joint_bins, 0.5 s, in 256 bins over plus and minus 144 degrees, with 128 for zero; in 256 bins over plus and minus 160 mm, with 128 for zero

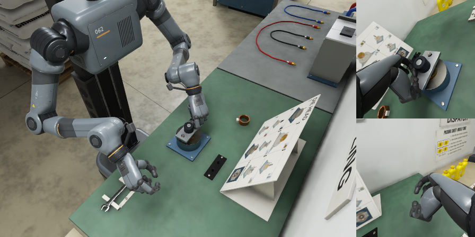R joints -7 32 -8 124 8 -57 87, 570 -282 184, 51 50 -70, 71 -70 1, 9, tips 17 28 108, 26 64 109, 6 44 75, -13 40 66. L joints 12 31 -44 122 14 -72 28, 479 48 89, 1 1 -100, -87 49 0, 6, tips 17 -30 106, 25 -59 107, 6 -45 63, -14 -43 56. Torso joints 726. Base. Camera 871 -518 918, -43 49 -76, 78 63 -3

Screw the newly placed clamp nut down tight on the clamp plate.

128 128 128 128 128 128 128 23 128 128 128 128 128 128 128 128 128 128 128 128 126 116 125 123 104 113 154 32 128 129 128 129 125 129 128 128 130 128 129 129 128 128 128 128
